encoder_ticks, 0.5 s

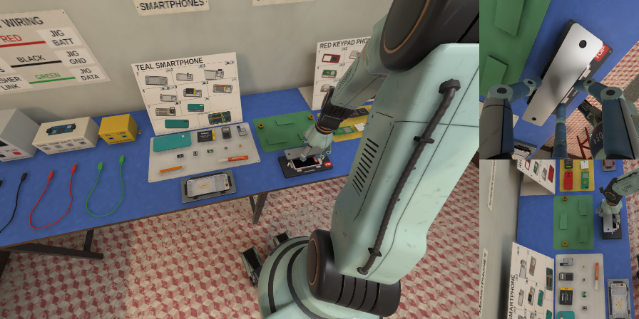R joints 36 18 124 11 29 146, 305 -231 892, 2 -1 -100, -98 18 -2, 54, tips 0 -39 147, 27 20 146, -27 19 146. Torso joints 256. Camera 37 183 1490, 49 -21 -85, -39 -92 0
2452,2252,3464,2172,2383,3709,54,0,-39,147,27,20,146,-27,19,146,256

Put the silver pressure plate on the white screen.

2467,2247,3506,2191,2349,3675,40,0,-29,145,23,13,144,-22,13,144,256
